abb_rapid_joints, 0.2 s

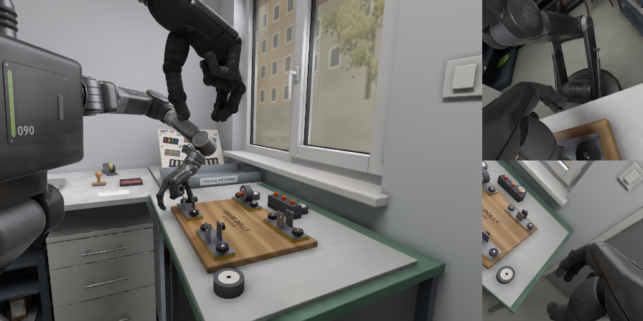R joints -23 133 43 121 112 -43 24, 417 -157 347, 0 0 -100, 82 58 0, 37, tips 15 21 124, 24 72 125, 6 73 125, -10 40 66, -22 39 59. L joints 98 75 -123 113 117 -75 -113, 257 322 58, 0 0 -100, 76 65 0, 85, tips 16 8 123, 24 -92 125, 7 -93 125, -10 -40 66, -22 -39 60. Torso joints 275. Base. Camera 467 -503 335, 1 99 -15, 100 0 2
T_ROB_R: MoveAbsJ [-23.3,132.5,42.5,120.9,111.6,-43.1,24.2], vmax, fine, tool0;
T_ROB_R: g_MoveTo 36.8;
T_ROB_R: Set_thumb [14.8,20.9,124.4];
T_ROB_R: Set_index [23.5,72.4,125.5];
T_ROB_R: Set_middle [6.0,72.9,124.9];
T_ROB_R: Set_ring [-9.6,40.2,65.7];
T_ROB_R: Set_little [-21.6,39.3,59.0];
T_ROB_L: MoveAbsJ [98.1,75.5,-122.9,113.4,117.2,-74.5,-113.3], vmax, fine, tool0;
T_ROB_L: g_MoveTo 84.6;
T_ROB_L: Set_thumb [16.0,7.5,123.1];
T_ROB_L: Set_index [24.0,-91.7,125.4];
T_ROB_L: Set_middle [6.6,-92.5,125.1];
T_ROB_L: Set_ring [-9.7,-40.4,66.3];
T_ROB_L: Set_little [-21.6,-39.2,59.6];
Set_torso [274.7];
Set_base [0.0,0.0,0.0];

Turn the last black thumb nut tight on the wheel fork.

T_ROB_R: MoveAbsJ [-23.2,132.5,42.5,120.9,111.6,-43.1,24.3], vmax, fine, tool0;
T_ROB_R: g_MoveTo 36.7;
T_ROB_R: Set_thumb [14.4,20.9,124.2];
T_ROB_R: Set_index [23.7,72.0,125.7];
T_ROB_R: Set_middle [6.1,72.2,125.0];
T_ROB_R: Set_little [-21.3,39.3,58.7];
T_ROB_L: MoveAbsJ [97.7,78.4,-123.2,117.3,115.2,-74.1,-111.9], vmax, fine, tool0;
T_ROB_L: g_MoveTo 78.6;
T_ROB_L: Set_thumb [12.7,0.7,123.7];
T_ROB_L: Set_index [23.9,-91.9,125.4];
T_ROB_L: Set_middle [6.5,-92.7,125.1];
T_ROB_L: Set_ring [-9.8,-40.7,65.5];
T_ROB_L: Set_little [-21.3,-39.9,59.2];
